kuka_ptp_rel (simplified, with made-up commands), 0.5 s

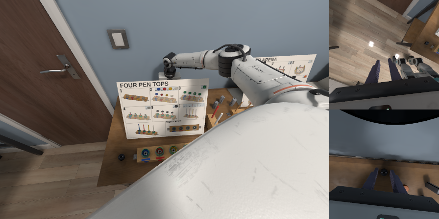R joints 82 40 -105 53 -90 64 -133, 610 -403 32, 13 -8 -99, -53 -85 0, 44. L joints 125 84 -100 114 -75 111 -141, 340 410 308, 0 0 -100, 11 -99 0, 30. Torso joints 383. Base. Head -34 51. Camera 133 -43 567, 52 -36 -77, -56 -83 0

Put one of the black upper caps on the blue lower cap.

R: PTP_REL {A1 -1.18, A2 -0.33, A3 0.04, A4 -0.91, A5 -0.03, A6 -1.06, A7 -0.40}
